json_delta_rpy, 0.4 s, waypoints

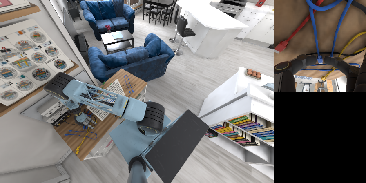R 559 452 836, -31 27 -91, -74 -67 6, 18, tips 0 -22 158, 30 125 157, 0 19 160, -30 125 157. Base. Camera -6 158 1898, 41 -35 -84, -65 -76 0

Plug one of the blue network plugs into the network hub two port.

{"arm": {"position": {"x": -0.5, "y": -0.2, "z": -9.1}, "rotation": {"roll": 0.1, "pitch": 0.1, "yaw": -0.1}, "thumb": {"thumb_x": 0.0, "thumb_y": -0.6, "thumb_z": -0.1}, "index": {"index_x": 0.0, "index_y": -0.1, "index_z": 0.1}, "middle": {"middle_x": 0.0, "middle_y": 0.1, "middle_z": 0.0}, "ring": {"ring_x": 0.0, "ring_y": 0.5, "ring_z": -0.5}}, "base": {"forward": 0.3, "left": 0.0, "turn_left": -0.1}}
